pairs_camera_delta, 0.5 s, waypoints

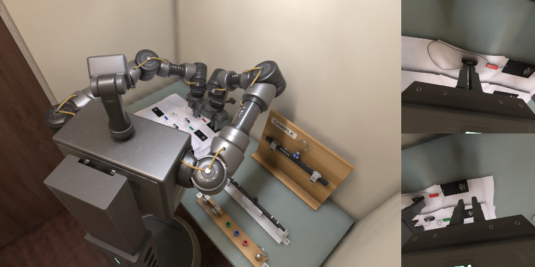R 70 -39 1259, -3 64 77, 65 59 -47, 18. L -26 -100 1363, -7 66 75, 64 60 -47, 5. Base. Camera 1005, 3 -64 -77

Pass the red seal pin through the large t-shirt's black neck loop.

R: position x=-1 y=-1 z=+0 rotation rx=+0.0 ry=+0.0 rz=-0.1 | L: position x=+0 y=-1 z=+0 rotation rx=+1.5 ry=+1.4 rz=-1.3 grip=+15 | base forward=+0 left=+0 turn_left=+0.0
